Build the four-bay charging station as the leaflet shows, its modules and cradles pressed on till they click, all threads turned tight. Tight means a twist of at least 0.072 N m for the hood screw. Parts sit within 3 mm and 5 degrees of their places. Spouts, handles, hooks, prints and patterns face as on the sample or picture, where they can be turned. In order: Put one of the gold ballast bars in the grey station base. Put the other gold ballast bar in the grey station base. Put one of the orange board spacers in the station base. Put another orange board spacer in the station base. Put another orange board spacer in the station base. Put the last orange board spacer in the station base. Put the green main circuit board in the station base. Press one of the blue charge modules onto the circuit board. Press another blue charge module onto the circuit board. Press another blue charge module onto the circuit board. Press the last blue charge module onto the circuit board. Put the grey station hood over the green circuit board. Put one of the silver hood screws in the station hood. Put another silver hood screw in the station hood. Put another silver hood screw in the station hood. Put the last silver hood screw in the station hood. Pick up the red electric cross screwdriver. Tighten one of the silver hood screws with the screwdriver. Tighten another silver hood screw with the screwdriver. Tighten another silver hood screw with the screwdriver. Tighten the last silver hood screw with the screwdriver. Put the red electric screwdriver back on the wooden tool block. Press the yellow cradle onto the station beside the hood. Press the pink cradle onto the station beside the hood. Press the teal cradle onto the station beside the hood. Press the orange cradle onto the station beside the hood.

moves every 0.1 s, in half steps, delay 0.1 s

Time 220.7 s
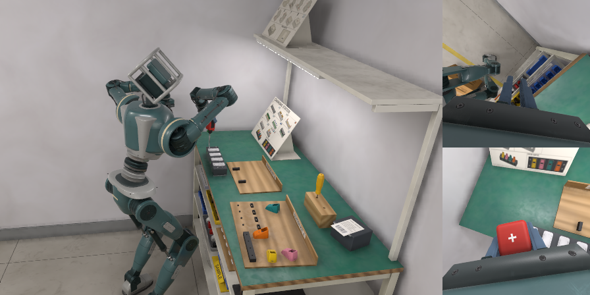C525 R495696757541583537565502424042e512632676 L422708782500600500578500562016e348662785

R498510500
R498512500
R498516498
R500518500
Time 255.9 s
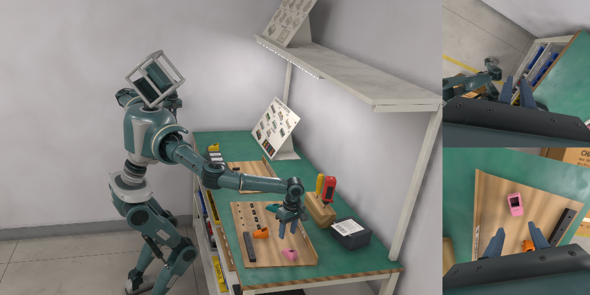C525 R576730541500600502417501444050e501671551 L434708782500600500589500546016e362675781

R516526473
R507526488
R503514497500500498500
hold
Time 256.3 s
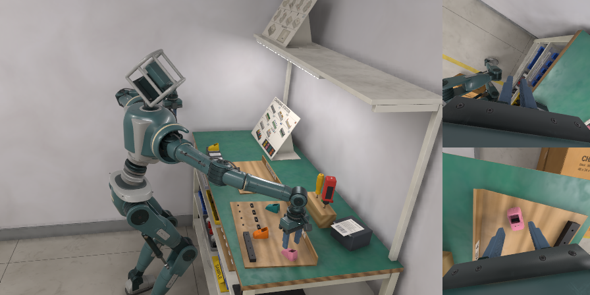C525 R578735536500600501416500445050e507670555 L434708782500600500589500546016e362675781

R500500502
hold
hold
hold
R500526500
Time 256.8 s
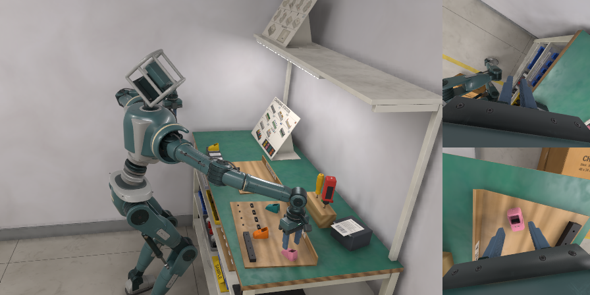C525 R578736536501600501416501446050e506670555 L434708782500600500589500546016e362675781

R500550500
R500554500
R502540501
R502526500
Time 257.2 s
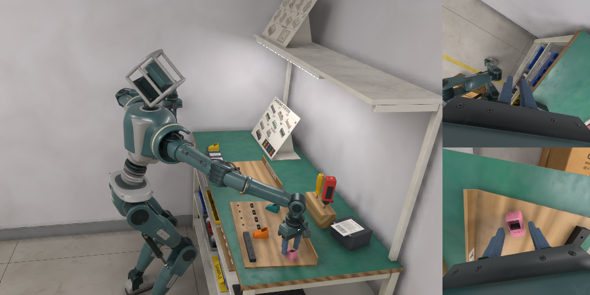C525 R578743536500600501416501446050e508672556 L434708782500600500589500546016e362675781

R500518500
R500510500
hold
hold
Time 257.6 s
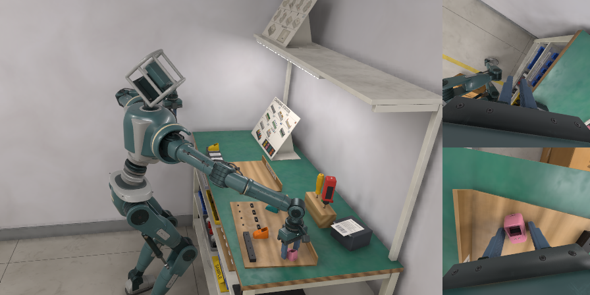C525 R578748536501600501416501446050e509673558 L434708782500600500589500546016e362675781

R500498500500500500460
R500500500500500500460
R500500500500500500460
R500500500500500500460
hold
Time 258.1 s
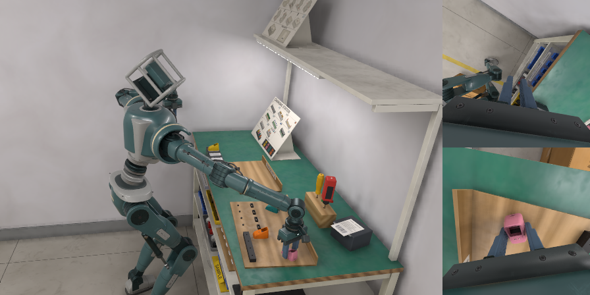C525 R578748536501600501416501446036e509673558 L434708782500600500589500546016e362675781

hold
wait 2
R499470502
R497438511
R488418534502494501500
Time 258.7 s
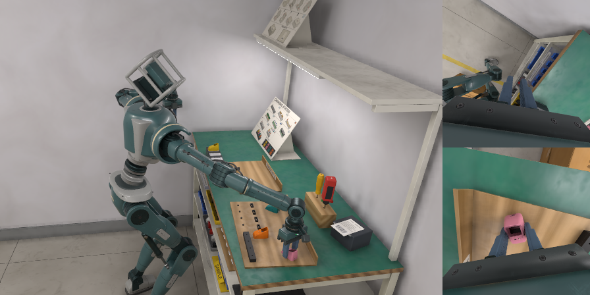C525 R578746536500600501416501446034e508672557 L434708782500600500589500546016e362675781

R477420559500488502500
R465442585500486500500
R458468605500486500500
R454490616500484502500
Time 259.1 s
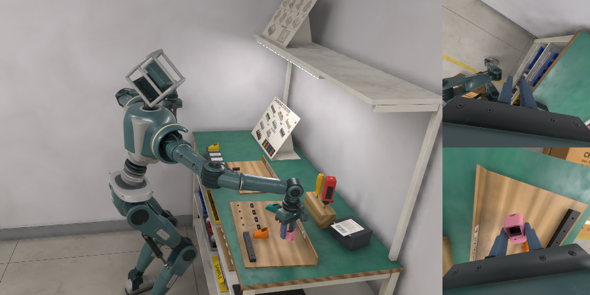C525 R574730547501600501420501440034e499671549 L434708782500600500589500546016e362675781

R453498619500482502500
R453502619502480501500
R453502619502480501500
R453502621502480501500
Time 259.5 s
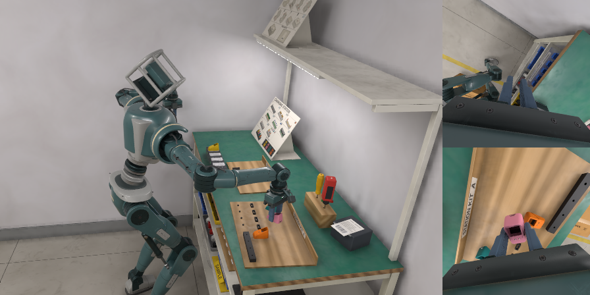C525 R564728571501600500428501430034e493672546 L434708782500600500589500546016e362675781

R452502623500478502500
R451502621500478502500
R453502619500478502500
R453502619502476501500
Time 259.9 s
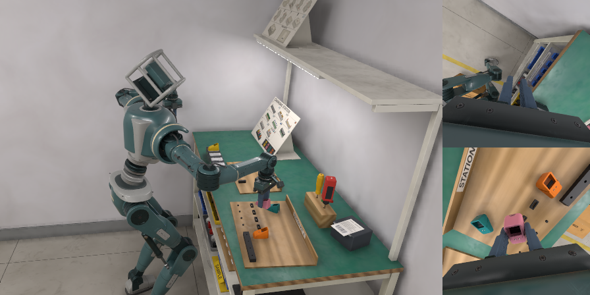C525 R555728593500600500438500421034e497671548 L434708782500600500589500546016e362675781

R455500620502476501500e551482539 Le500500502
R453500619500476502500e557476548
R455498618500476500500e561474555
R452500617500476500500e564480569
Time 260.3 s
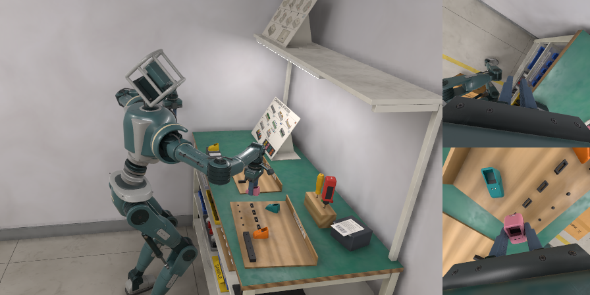C525 R544728621500600501454500411034e507667556 L434708782500600500589500546016e362675781

R454500616502478501500e562478575
R454500616502478501500
R455498618502476500500
R455498618500476500500
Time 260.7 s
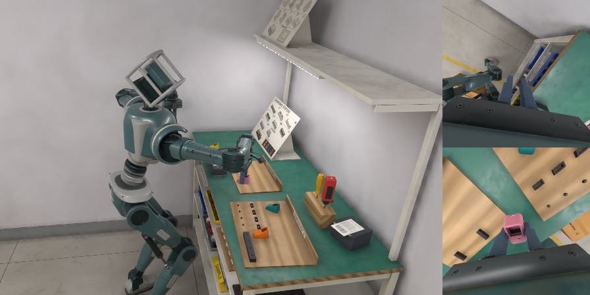C525 R535728645499600501469500405034e521663572 L434708782500600500589500546016e362675782

R455500618500478500500
R455500618502478500500e536486621
R452500617502478501500
R454498616502478501500
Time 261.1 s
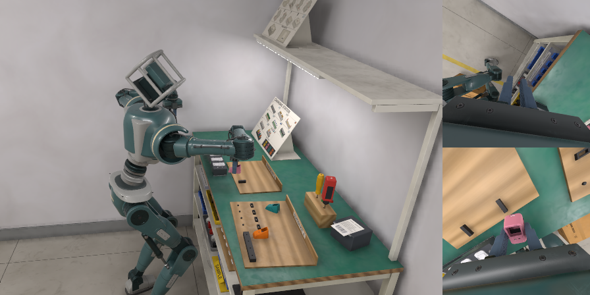C525 R525728670499600500486500401034e531660596 L434708782500600500589500546016e362675782

R454500616500480500500
R454498616500480500500
R455498618502482500500e484496621
R455498618502482500500e475500617
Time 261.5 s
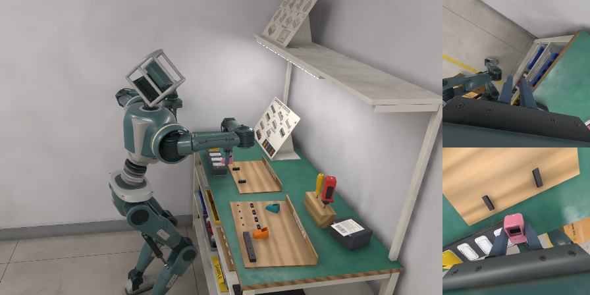C525 R516728694499600499501499400034e532660622 L434708782500600500589500546016e362675781

R454500616502482500500e467506615
R456502608502486500500
R462502598502488500500
R470506579500490500500
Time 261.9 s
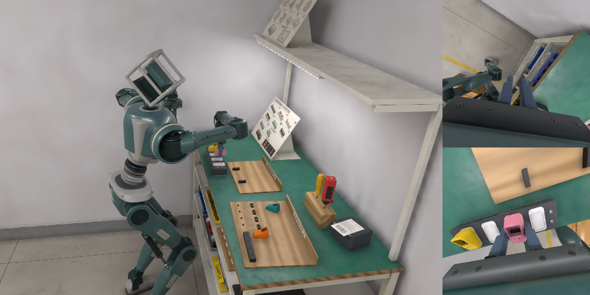C525 R506728718499600500513500401034e526661647 L434708782500600500589500546016e362675781

R478512561500492500500
R489516538
R496518517
R499512504
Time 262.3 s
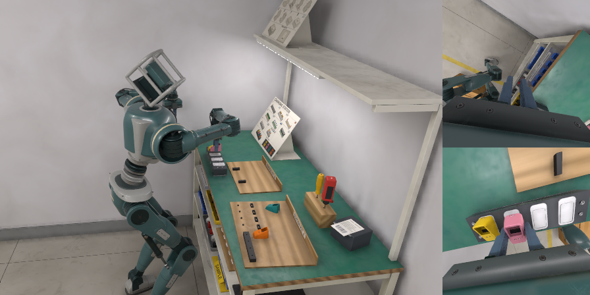C525 R501730731499600500518500402034e518664660 L434708782500600500589500546016e362675781

hold
hold
R500508500
R500518500
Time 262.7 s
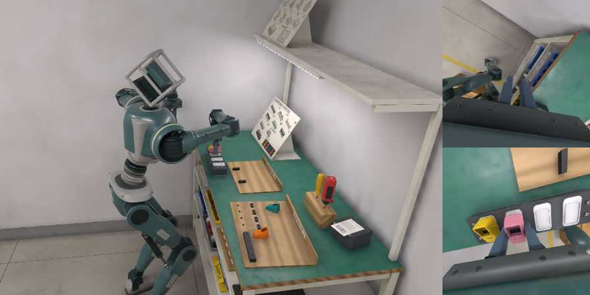C525 R501732732499600500518500402034e518665660 L434708782500600500589500546016e362675781

R500520500
R500518500
R498520500
R498524499
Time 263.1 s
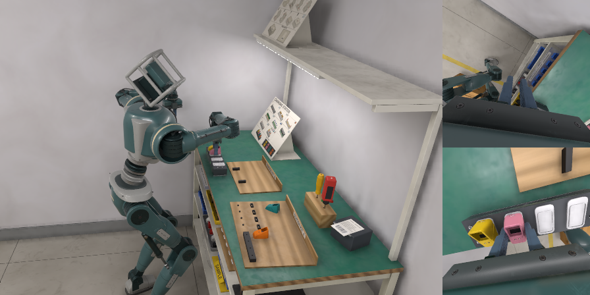C525 R501736732499600500518500402034e518667660 L434708782500600500589500546016e362675781

R499530496
R499540494498500500500
R497544495
R497542495
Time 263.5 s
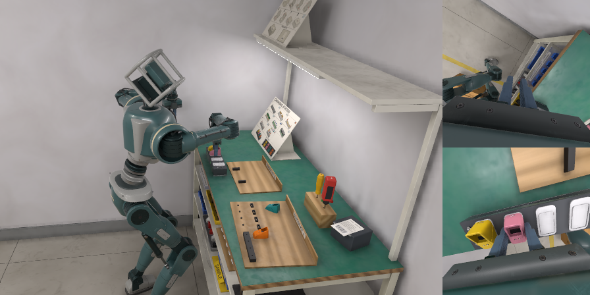C525 R501737732499600501518501402034e518668661 L433707782500600500589500546016e362675781

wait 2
R498522499
R500506500498500500500
R500498500
R500494502500500500500
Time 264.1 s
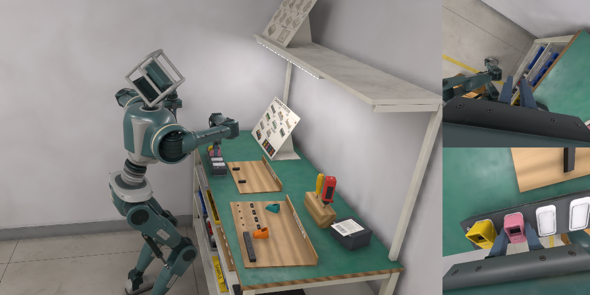C525 R501737732499600500518500402034e518668661 L434708782500600500589500546016e362675781

hold
hold
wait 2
R500496502500500500511
R500494500
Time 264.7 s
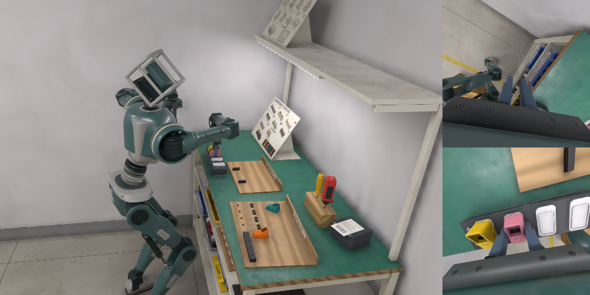C525 R501737732499600500518501402034e518668660 L434708782500600500589500546016e362675781

R500472500
R500450500498500500506
R500436500
R501440496
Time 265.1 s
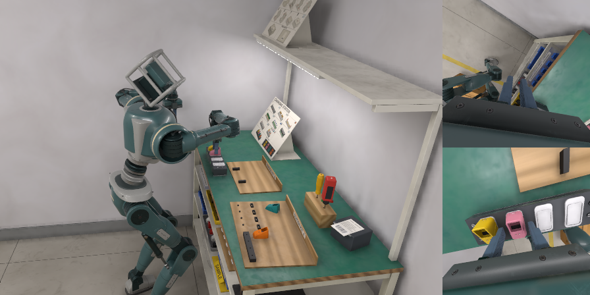C525 R501733732499600501518501402049e518665660 L434708782500600500589500546016e362675781

R514462474500502500500
R529486450500506500500
R547498423500512500500
R557500406500514500500
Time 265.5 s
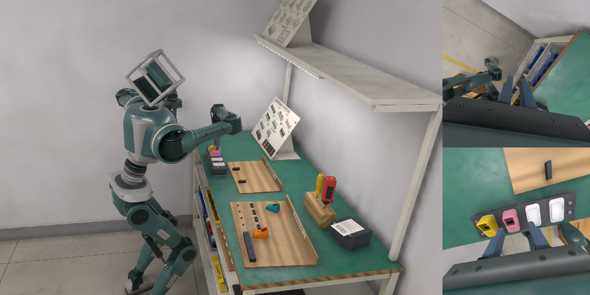C525 R503723729499600500517500401050e521660655 L434708782500600500589500546016e362675781

R561502396500516500500e543492397
R561506395500518500500e534492395
R561508395498520500500e527498390
R561506396498522500500e518500390
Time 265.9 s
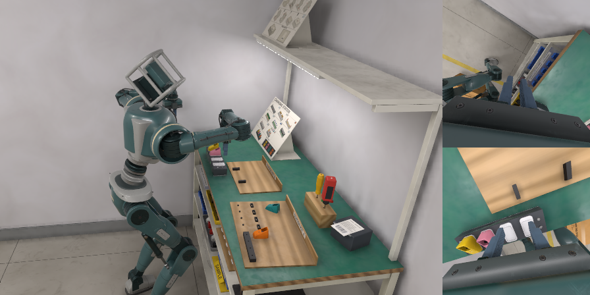C525 R516723706500600501505501400050e530658633 L434708782500600500589500546016e362675781

R563506396498522500500e510502390
R563506396500522500500e502502390
R561506395500524500500e495506394
R561506395498524500500e487504398
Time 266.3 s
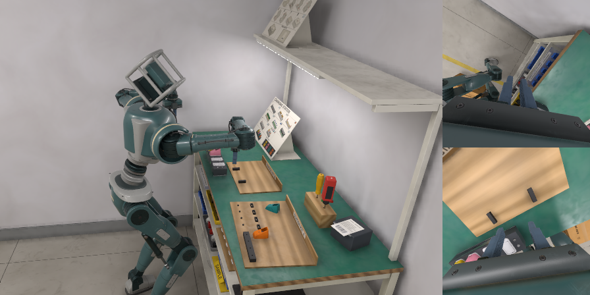C525 R529724685499600501489501401050e532659610 L434708782500600500589500546016e362675781

R561506396498524500500
R561506396498524500500
R561506396500522500500
R563506396500522500500
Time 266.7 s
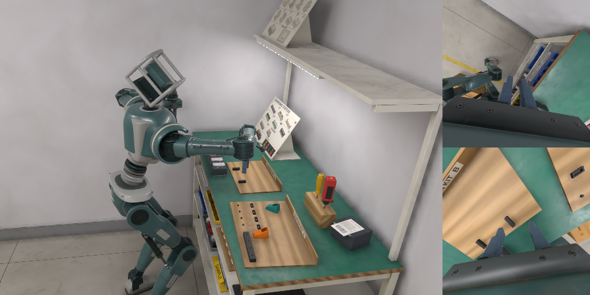C525 R540725666499600501473501404050e529661590 L434708782500600500589500546016e362675781

R561506396498522500500
R561506396498522500500
R561506396500520498500e468508446
R561506396500518498500e467504450
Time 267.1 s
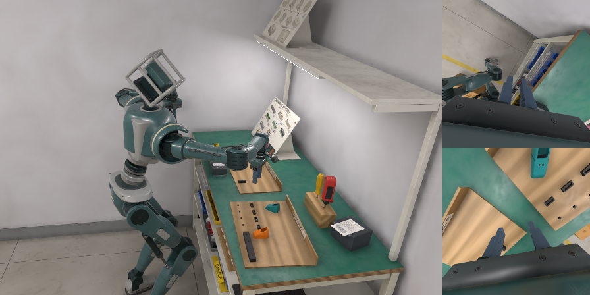C525 R554727641499600501457500410050e522664574 L434708782500600500589500546016e362675781

R558510401500516500500
R553514413500514500500
R542522430498512500500
R531528449498508499500
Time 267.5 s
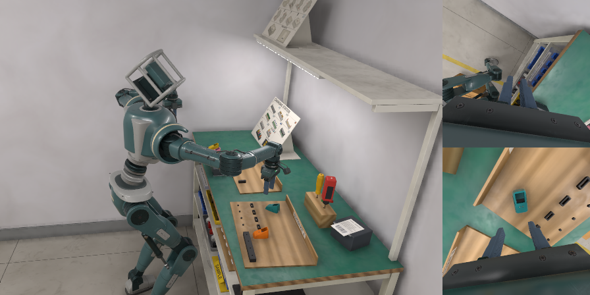C525 R566729621499600502446501416050e516666566 L434708782500600500589500546016e362675781

R516530471
R505526488
R501516498500500500500
hold
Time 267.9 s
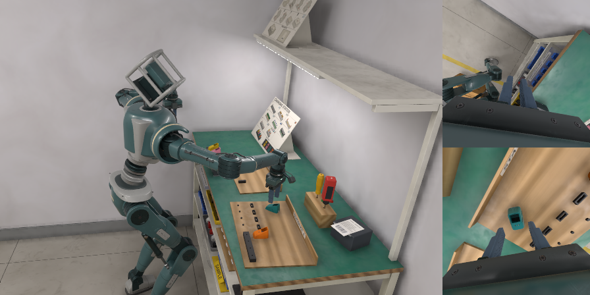C525 R571735614500600501443501418050e515667564 L434708782500600500589500546016e362675781

hold
R500500500
R500504500
R500526500
R500548500
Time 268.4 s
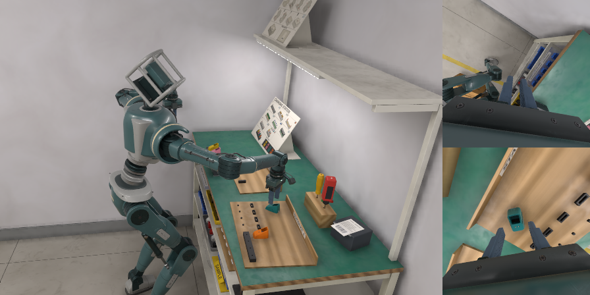C525 R571736614500600501443500418050e516668565 L434708782500600500589500546016e362675781

R502552500500502500500
R502540500
R500526500
R500518500
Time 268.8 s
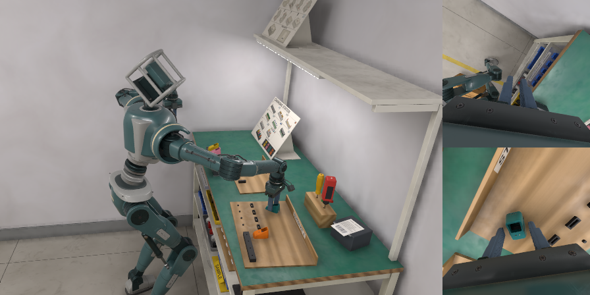C525 R571745614499600501442500418050e517670566 L434708782500600500589500546016e362675781

R500510500
hold
hold
R500500500500500500460
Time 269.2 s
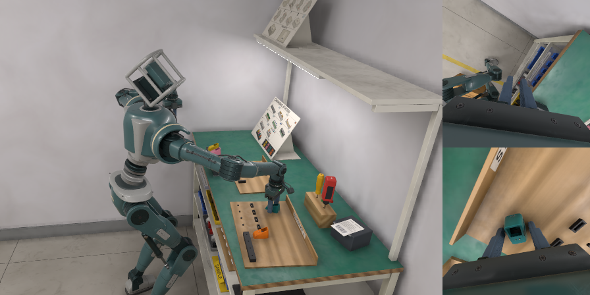C525 R571747614500600501442500418050e517671566 L434708782500600500589500546016e362675781

R500500500500500500460
R500500500500500500460
R500500500500500500463
hold
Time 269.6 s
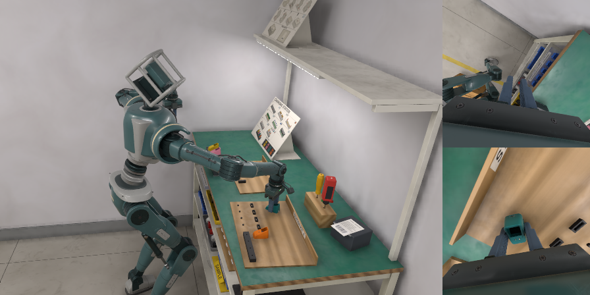C525 R571747614500600501442500418034e517671566 L434708782500600500589500546016e362675781

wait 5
R491480513500498500500
R479462532500494500500
R463458559500490500500e504482507
R450470580500486500500e513482518
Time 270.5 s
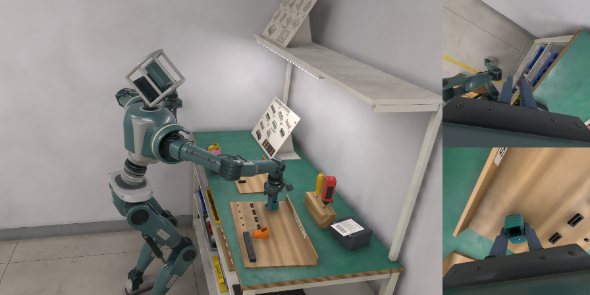C525 R570745615500600501443501418034e517670566 L434708782500600500589500546016e362675781

R439478595500482500500
R436484600500480502500
R434486601500478502500
R434488601500476500500
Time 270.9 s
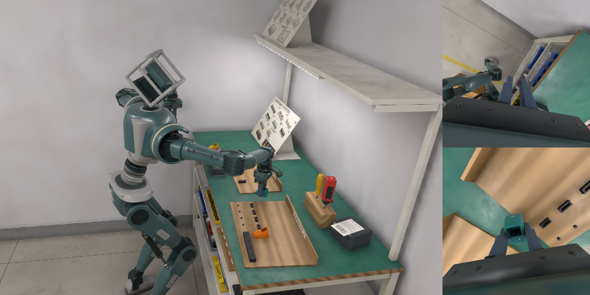C525 R557738635500600501454500411034e521667571 L434708782500600500589500546016e362675781

R435486603500474500500e532484562
R435486603500474502500
R435486603502474501500
R434488601502474500500
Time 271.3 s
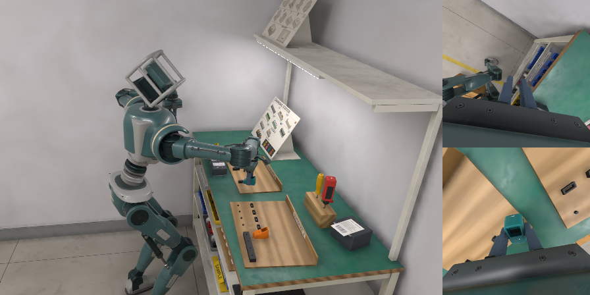C525 R543736656499600500471500404034e527664585 L434708782500600500589500546016e362675782

R434488601500474500500
R433486603500474500500e518488600
R435486603500474500500e511486604
R435486603502474500500e503488606
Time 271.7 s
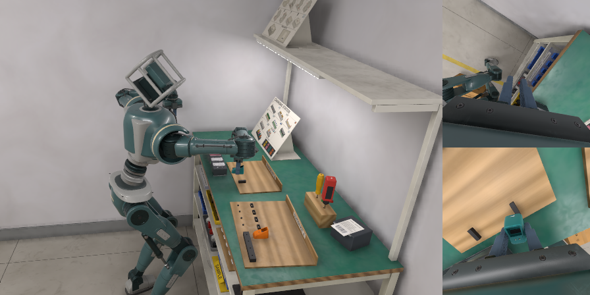C525 R531733674499600500487500401034e532663604 L434708782500600500589500546016e362675782

R435486603502476501500
R436486600502478501500
R439490595500480500500
R443492588500484500500
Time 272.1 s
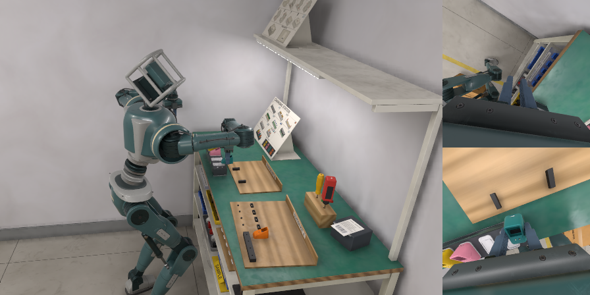C525 R516730698499600500507500400034e532661626 L434708782500600500589500546016e362675781

R452496574500488500500
R463502559502490500500
R476512537
R487516522
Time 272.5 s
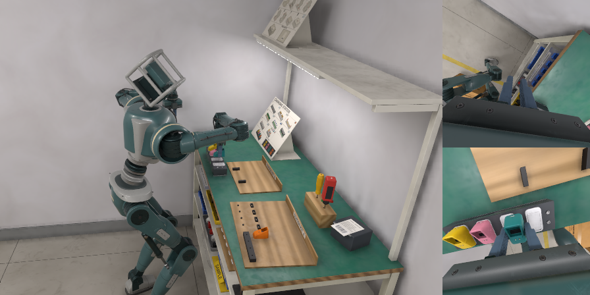C525 R505729714499600500517500402034e527662644 L434708782500600500589500546016e362675781

R496512507
hold
hold
R500500500
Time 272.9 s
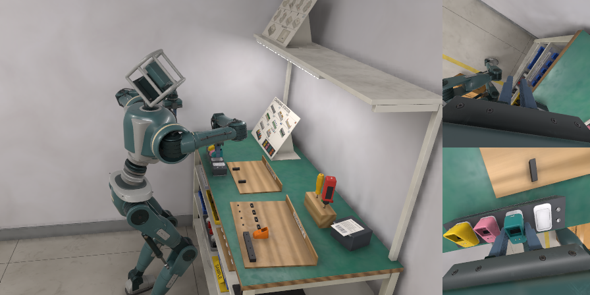C525 R504732717499600500518501402034e526664646 L434708782500600500589500546016e362675781

R500502500
R500508500
R500516498
R500518498
